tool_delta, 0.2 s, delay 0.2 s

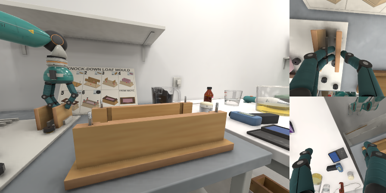R 392 -85 76, 1 100 0, -99 1 13, 126, tips 0 -75 146, 12 74 147, -12 74 147. L -326 92 375, -1 100 0, 97 0 26, 13, tips 0 16 146, 12 -15 147, -12 -14 147. Base. Head 7 9. Camera 172, 0 15 99, 100 0 0

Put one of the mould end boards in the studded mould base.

R500500500 L500500500500500500487t500488496i500509497m500510497 B500500500 E499500
